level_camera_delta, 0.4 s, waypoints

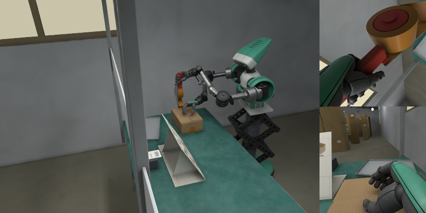R 190 893 1632, -29 62 -73, -94 -33 10, 33, tips 15 23 124, 21 71 125, 4 71 125, -12 72 122, -28 73 110. L 94 672 1788, -89 20 -40, 31 -38 -87, 0, tips 40 -60 118, 21 -43 102, 6 -30 79, -8 -25 74, -18 -25 78. Base. Camera 1021, -2 45 89, 100 5 0

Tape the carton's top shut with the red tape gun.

R501504499500500499504t497496500i500500500m500500500r500500500l497500499 L513512448513500503500t493495499i500502497m500500499r499499499l503501494 B500500500
